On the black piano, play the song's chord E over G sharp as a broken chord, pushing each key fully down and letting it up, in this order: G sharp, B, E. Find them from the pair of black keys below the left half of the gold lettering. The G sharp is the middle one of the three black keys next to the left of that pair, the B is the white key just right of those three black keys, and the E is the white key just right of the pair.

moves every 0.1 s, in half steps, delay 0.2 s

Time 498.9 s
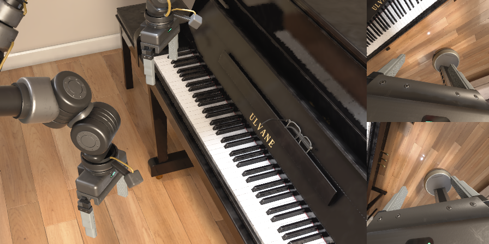C537 R457722467500600500458500409110e399632439 L482702566500600500458500409110e428619598

hold
L506510510499498497500
L514526524497492494500
L526550543494486487500
L536568561491480483500
L543578569491478481500
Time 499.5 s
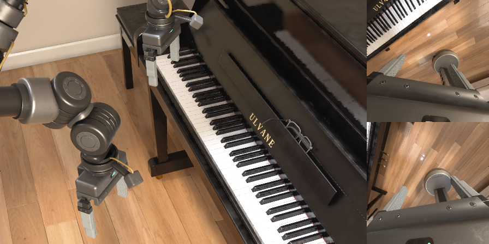C537 R457722466500600500458500409110e399632439 L484706570504600498462500407110e428623604

L545582573490476478500
L546582571490476478500
L544580570492476479500
L546580569492476479500
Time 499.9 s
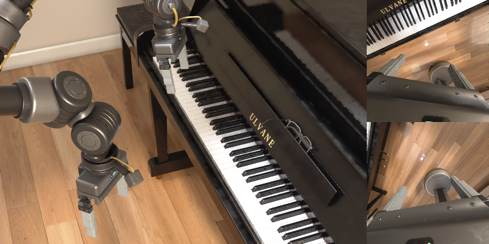C537 R457722467500600500458500409110e399632439 L493722585519598493477497403110e427638619

L546582569492476479500
L546584569490476478500
L544582570490476478500
L546582569490476478500
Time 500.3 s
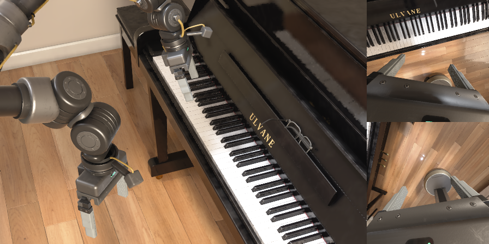C537 R457722467500600500458500409110e399632439 L503741600535593491494492400110e425656630

L545584566492476479500e482594531
L544586563493476477500e485582521
R499500497 L546586564493476477500e490570513
L547586562492476479500
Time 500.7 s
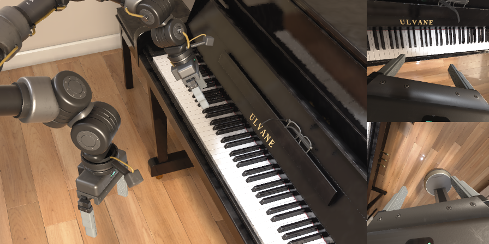C537 R457722467500600500458500409110e399632439 L510756611547588491507486401110e422675636

L545588561492476479500
L544592559490476478500
L544594556491476476500
L538586546492478479500
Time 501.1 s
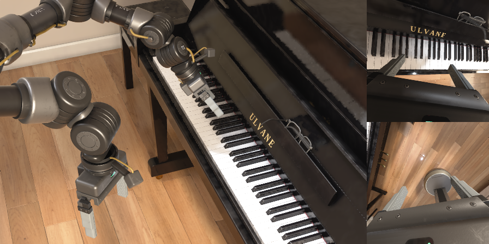C537 R457722467500600500458500409110e399632439 L519774623560580495520478405110e421693637

L532574533494480483500
L525556521496486486500
L516540512497490489500
L509520508
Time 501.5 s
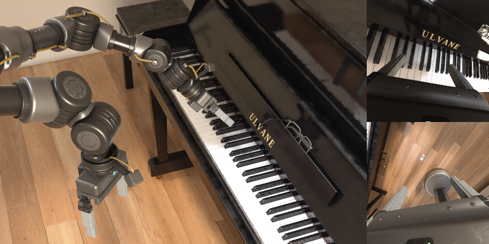C537 R457722467500600500458500409110e399632439 L526790631570572499530470409110e420713633

L503508502499496497500
L502500501
hold
hold
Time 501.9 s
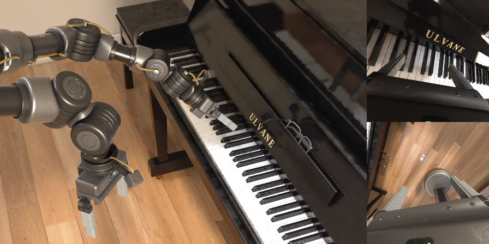C537 R457722467500600500458500409110e399632439 L527792631571570501531469410110e420717631

hold
L500498500
hold
L500496500
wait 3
L503510499
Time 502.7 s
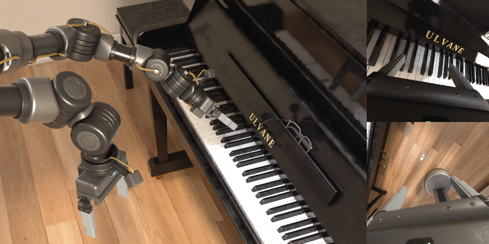C537 R457722467500600500458500409110e399632439 L527792631571570501532469410110e420717631

L504520498501502498500
L504532498
L501536498
L500534500
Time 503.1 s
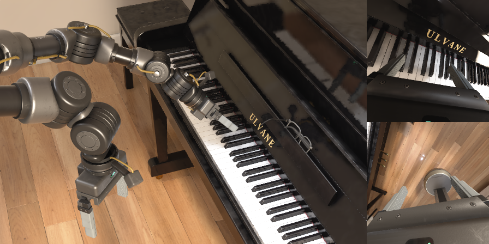C537 R457722467500600500458500409110e399632439 L528795631572570500531469410110e421720629

L498528499
L500516500
L498506499
L498486499
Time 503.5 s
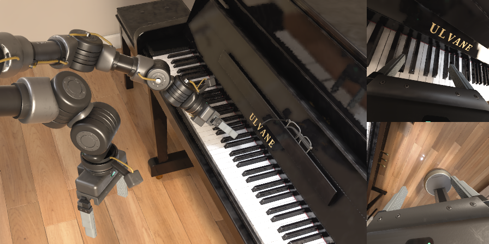C537 R457722466500600500458500409110e399632439 L528800631572569501530469410110e421724627

L496466495
L480462472e484456530
L460476446
L450504431
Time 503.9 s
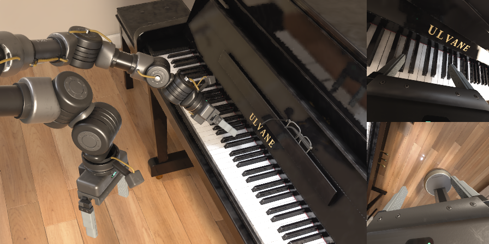C537 R457722467500600500458500409110e399632439 L526795629572570501531469410110e420719630

L457522440
L475534464
L491538488
L499536497
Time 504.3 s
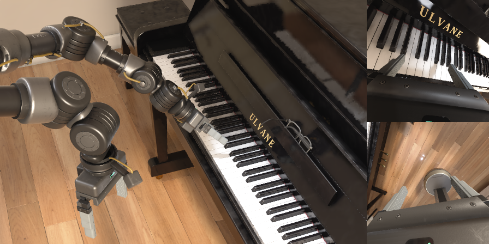C537 R457722467500600500458500409110e399632439 L518798618572570501531469410110e415718633

L501530498
L499520497
L500506500
L500484500
